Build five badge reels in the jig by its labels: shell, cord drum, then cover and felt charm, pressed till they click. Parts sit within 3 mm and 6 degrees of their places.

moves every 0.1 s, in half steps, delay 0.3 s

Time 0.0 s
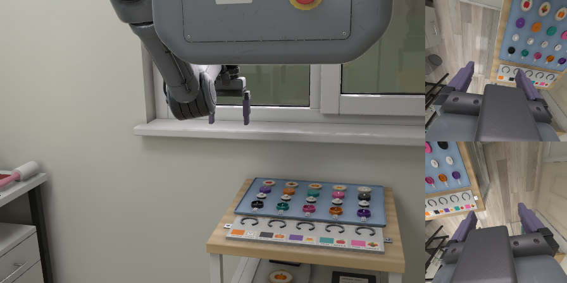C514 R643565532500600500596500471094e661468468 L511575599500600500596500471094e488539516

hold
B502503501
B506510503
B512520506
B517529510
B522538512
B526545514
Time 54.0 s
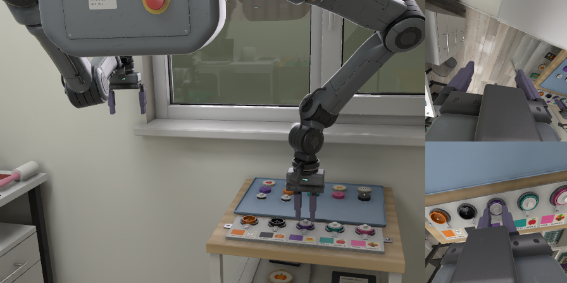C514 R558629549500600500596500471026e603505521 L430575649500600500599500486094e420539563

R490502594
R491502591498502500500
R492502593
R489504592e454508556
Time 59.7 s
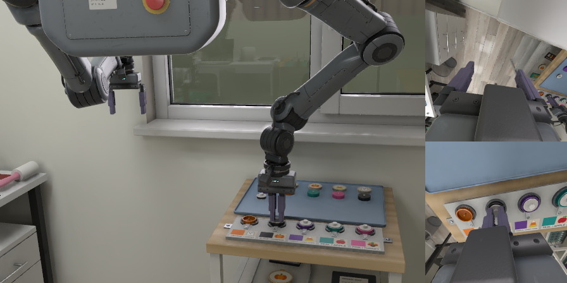C514 R540632554500600500596500472012e594513531 L430575649500600500599500486094e420539563

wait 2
R500484500
R499470506
R498476533e496486519
R493486560500502500500e481494536
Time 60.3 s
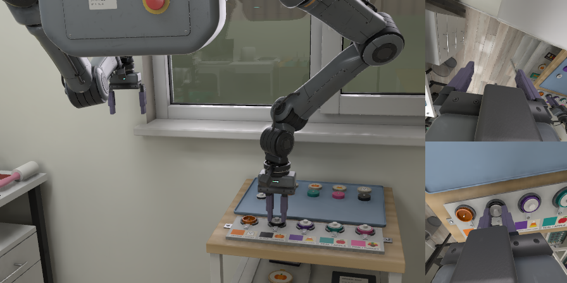C514 R540632554500600500596500472025e594513531 L430575649500600500599500486094e420539563

R491494581e470502545
R491500589e464506548
R491502591500502500500e459506549
R490504594
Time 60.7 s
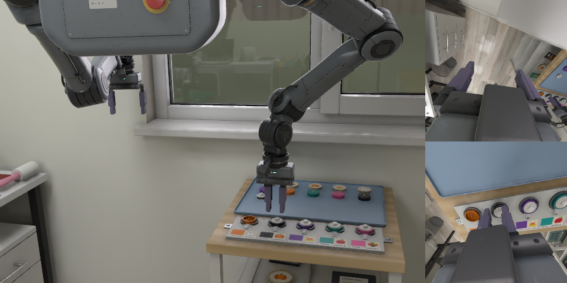C514 R539627560500600500596500471025e593511534 L430575649500600500599500486094e420539563

R490504594
R491502591
R492504585500502498500
R493508577
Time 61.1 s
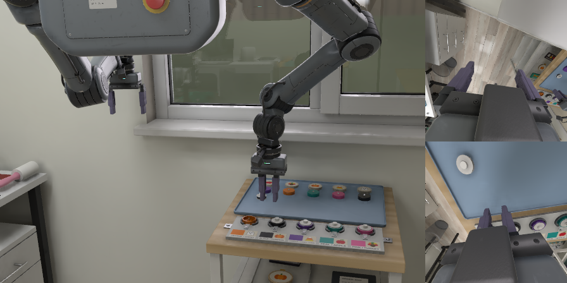C514 R538628581500600500595500470025e584512545 L430575649500600500599500486094e420539563

R492512554
R496514531e469502520
R501512514
R501504506
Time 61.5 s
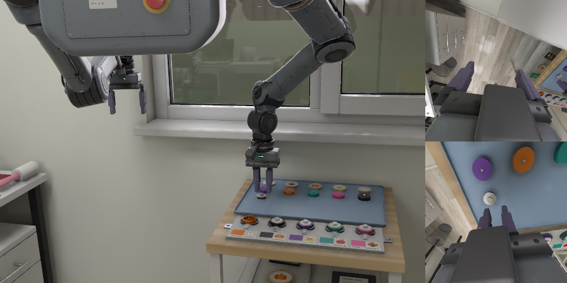C514 R536629600500600500595500469025e572514554 L430575649500600500599500486094e420539563

hold
hold
hold
hold
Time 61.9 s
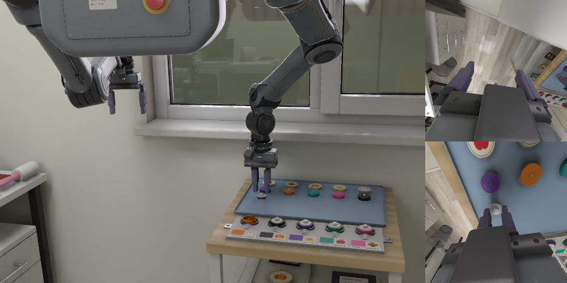C514 R535631604500600500595500469025e567515557 L430575649500600500599500486094e420539563

R500508500
R498514498500500502482
R498512498
R500508500
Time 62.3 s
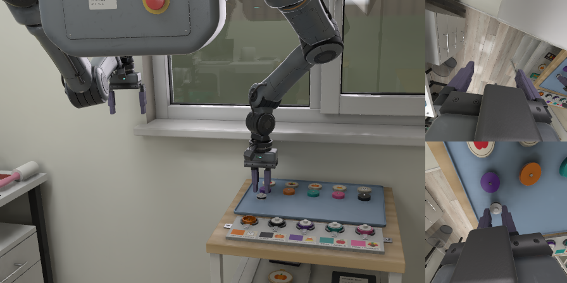C514 R535632604500600500595500469025e567515557 L430575649500600500599500486094e420539563

R500504502
hold
hold
hold
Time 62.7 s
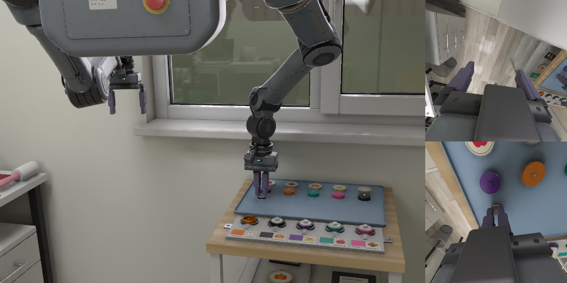C514 R535634604500600500595500469012e566516557 L430575649500600500599500486094e420539563

hold
R500486500
R499472494
R492470467500498500500
R481478434
R473488412e543496469
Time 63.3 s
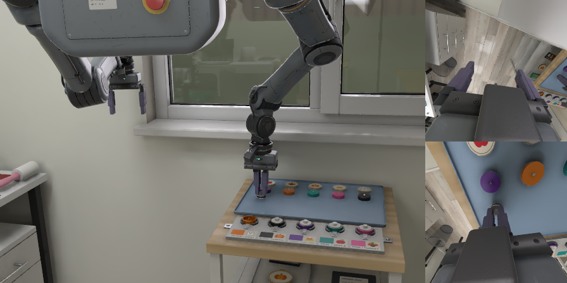C514 R535632604500600500595501469012e567516557 L430575649500600500599500486094e420539563

R471492404e537498470
R470492400500498500500
R470494400
R471496404
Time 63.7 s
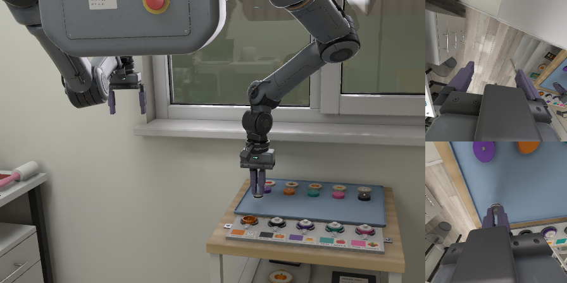C514 R530627589500600500595500470012e576514552 L430575649500600500599500486094e420539563

R475498413e514510477
R481506436e506508487
R488512460
R494510481
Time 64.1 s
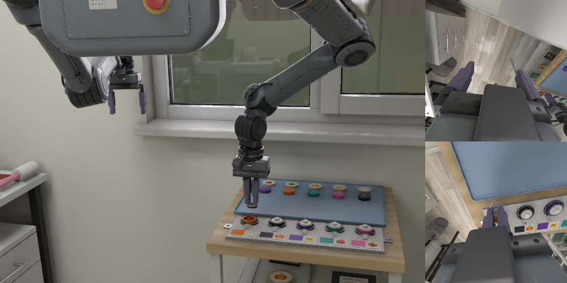C514 R524626567500600501596500471012e582516544 L430575649500600500599500486094e420539563

R499506494
hold
hold
hold
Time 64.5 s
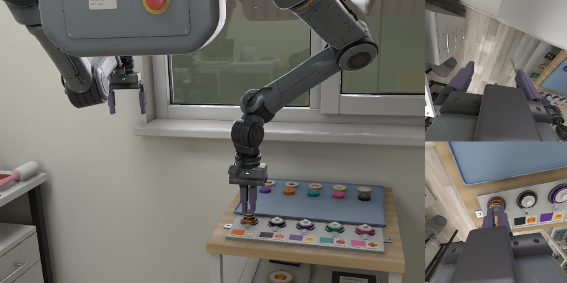C514 R522628559500600500596500471012e583517542 L430575649500600500599500486094e420539563

R500504500
R500510500
R498512498
R500512500
R502512500
